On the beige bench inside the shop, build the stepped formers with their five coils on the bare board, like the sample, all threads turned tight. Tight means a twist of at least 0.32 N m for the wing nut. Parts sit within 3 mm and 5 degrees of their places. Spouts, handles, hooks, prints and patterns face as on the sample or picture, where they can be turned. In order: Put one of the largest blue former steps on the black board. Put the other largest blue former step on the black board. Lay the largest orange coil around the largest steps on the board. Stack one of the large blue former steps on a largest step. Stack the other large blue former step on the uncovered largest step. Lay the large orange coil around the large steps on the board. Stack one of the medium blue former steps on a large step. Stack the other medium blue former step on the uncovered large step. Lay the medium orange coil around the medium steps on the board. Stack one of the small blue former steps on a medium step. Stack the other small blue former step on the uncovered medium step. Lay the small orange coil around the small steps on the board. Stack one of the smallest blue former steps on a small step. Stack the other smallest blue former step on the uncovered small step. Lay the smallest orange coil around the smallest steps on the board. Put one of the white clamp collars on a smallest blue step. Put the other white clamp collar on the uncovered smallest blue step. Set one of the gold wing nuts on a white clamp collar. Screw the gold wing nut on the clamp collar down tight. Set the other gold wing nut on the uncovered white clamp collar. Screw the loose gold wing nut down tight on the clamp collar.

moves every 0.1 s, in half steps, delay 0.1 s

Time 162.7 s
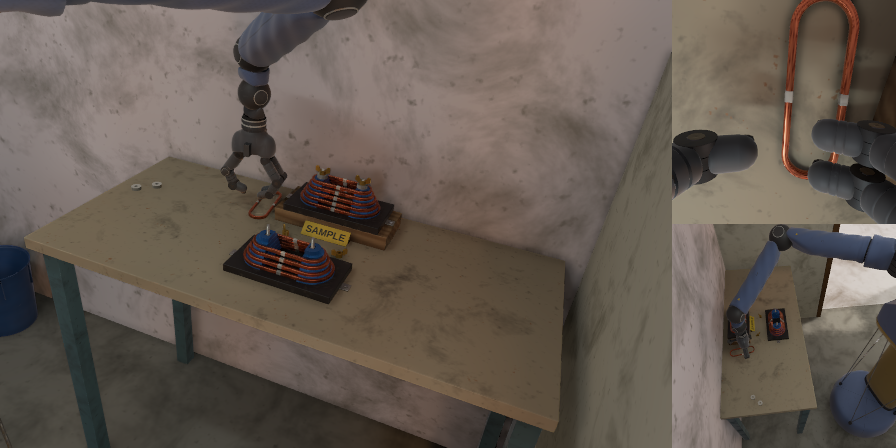C530 R461665559500600499597500477033t500471659i515527660m485527661e499522476

R504502512
R503498501
hold
hold
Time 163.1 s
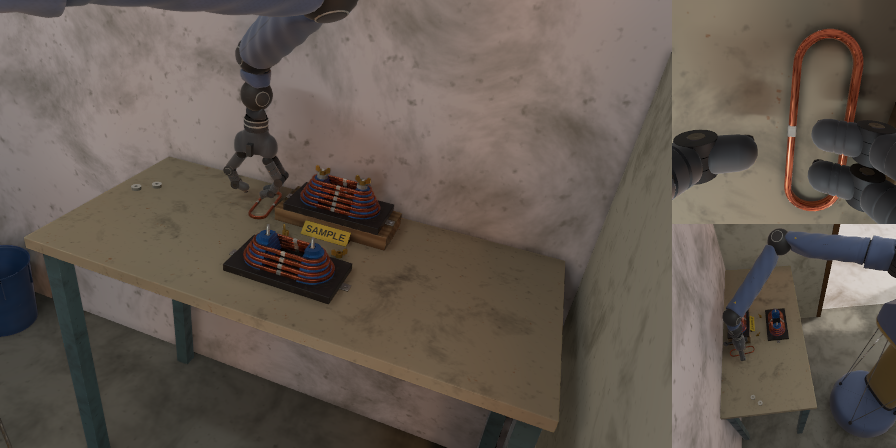C530 R462667565500600500597500477033t500471659i515527660m485527661e497524479

R497504499t500505499i500496500m500495499
R496512497i500495500m500494499
R496514497t500505500i500495500
R497514499i500495500m500495500
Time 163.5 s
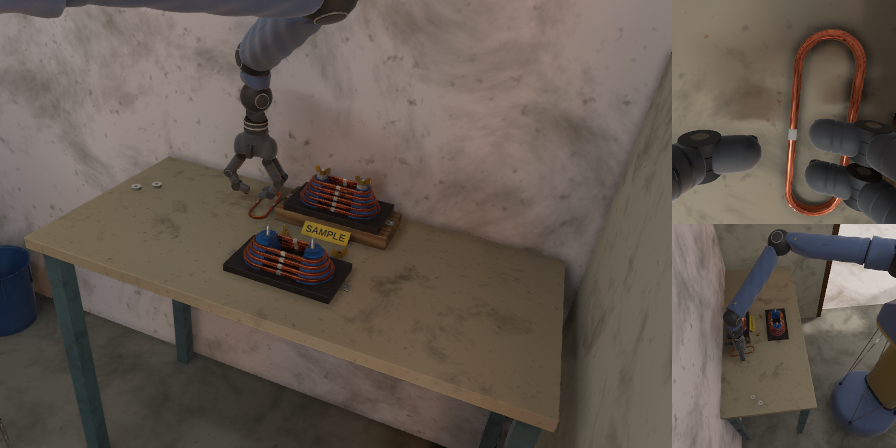C530 R462669565500600500597500477027t500475658i515524660m485524660e496525479

R495516498t500502500
R496518497t500503500
R497514499t500501499m500499499
R497512499t500502500m500499500
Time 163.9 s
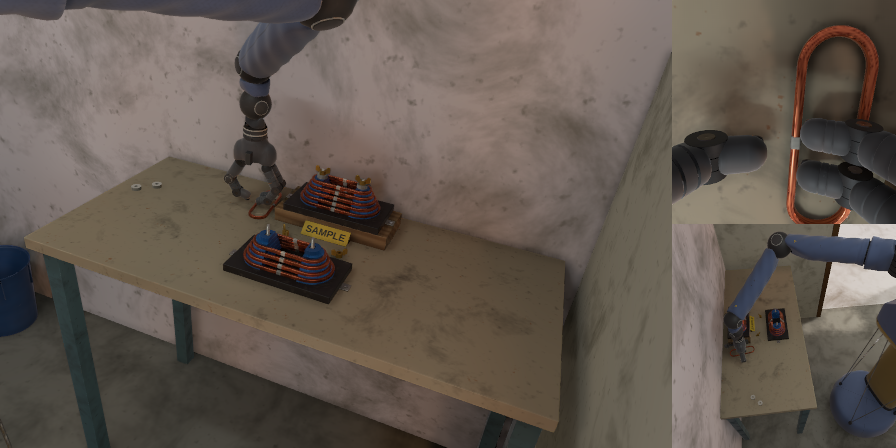C530 R461673565500600500597500477019t500478659i515519660m485519660e495527480

R496508497t500501499i500498499m500498499
R498506496t500502499i500497499m500497499
R498506496t500500501i500500501m500501501
Rt500500501
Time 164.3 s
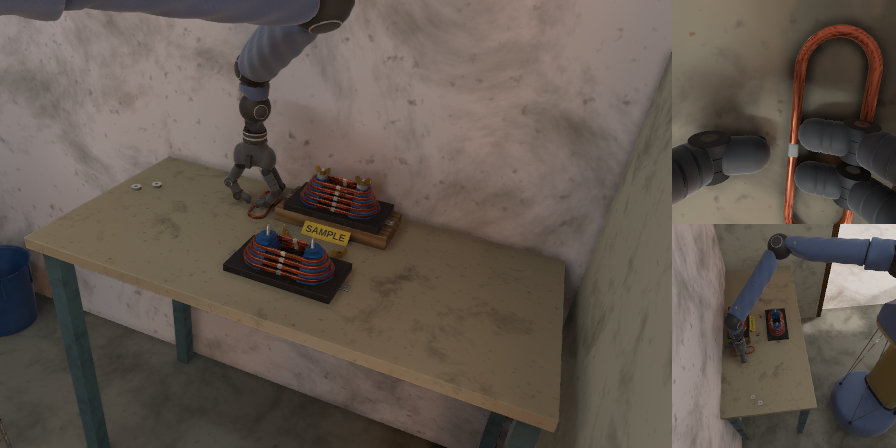C530 R461675565500600500597500477016t500480658i515518659m485518659e494529480

Ri500502501
Ri500502501m500502502
Rt500504500i500501501m500502501
Rt500505500m500501500
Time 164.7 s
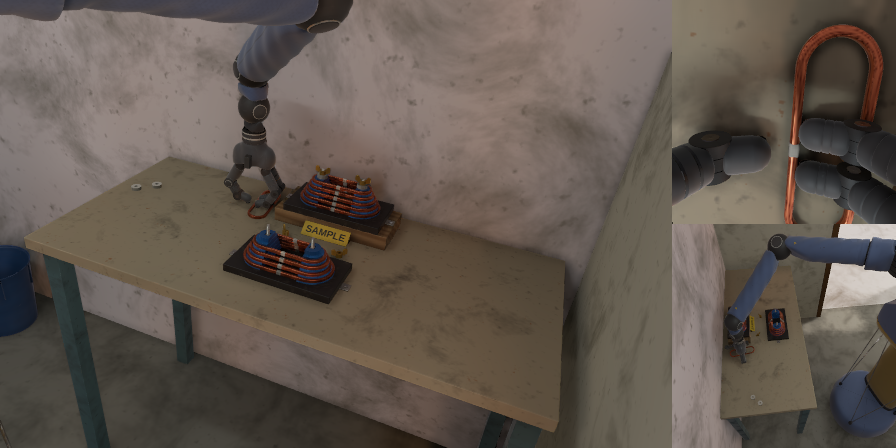C530 R461675565501600500597499477016t500480658i515519660m485519659e494529481

hold
Rt500504500
Rm500501501
Rt500503500
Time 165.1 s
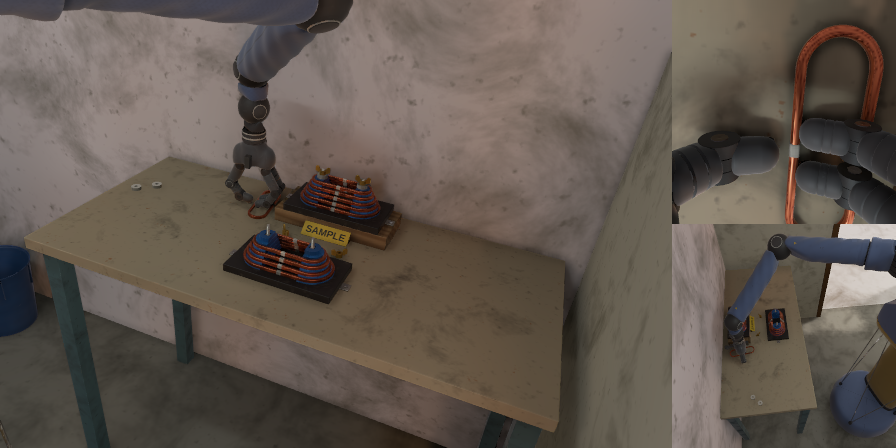C530 R461675566501600500597499477010t500486658i515519660m485519659e494529481

Rt500503500
hold
Rt500503500
hold
Rt500502500
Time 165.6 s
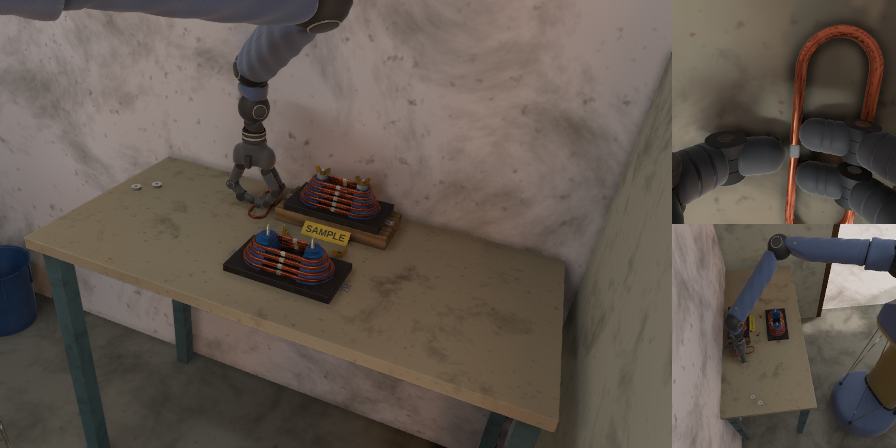C530 R461675565501600500597499477006t500490658i515519660m485519659e494529481

Rt500501499i500497499m500498500
Rt500506495i500492496m500493497
Rt500511491i500487494m500488495
Rt500511491i500488494m500489494
Rt500511493m500490496
